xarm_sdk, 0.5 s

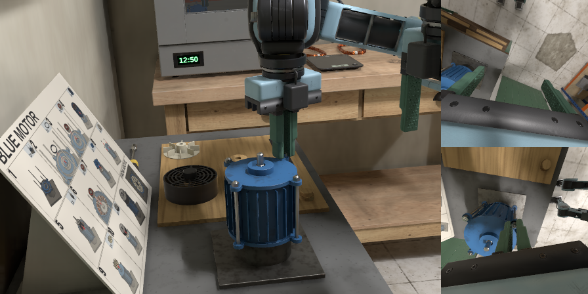R 529 -94 166, 1 0 -100, -99 -16 -1, 9. L 431 144 252, 0 0 -100, 0 100 0, 110. Base. Camera 837 624 479, -25 -90 -36, -95 29 -6
right.set_servo_cartesian([529.4, -94.4, 166.1, -179.6, 0.0, -80.5])
right.set_gripper_position(72)
left.set_servo_cartesian([430.8, 144.0, 251.8, -180.0, 0.1, -180.0])
left.set_gripper_position(850)
base.move(0.0, 0.0, 0.0)

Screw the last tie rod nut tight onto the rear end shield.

right.set_servo_cartesian([529.2, -95.2, 166.1, -180.0, 0.1, -147.4])
right.set_gripper_position(50)
left.set_servo_cartesian([430.2, 144.1, 251.1, -180.0, 0.0, -180.0])
base.move(-0.1, 0.0, 0.0)
